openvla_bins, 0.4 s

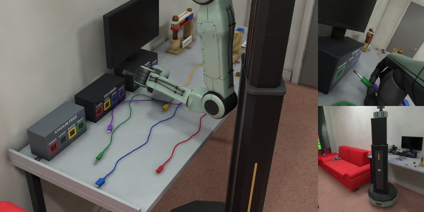R -20 -88 1982, -4 54 84, 51 -71 48, 0, tips 21 42 129, 26 66 130, 8 54 76, -14 52 67. Base. Camera 1073, 0 -83 -56

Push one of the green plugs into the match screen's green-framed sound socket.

123 135 140 129 125 125 0 128 128 128 128 128 128 128 128 128 128 128 128 128 128 128
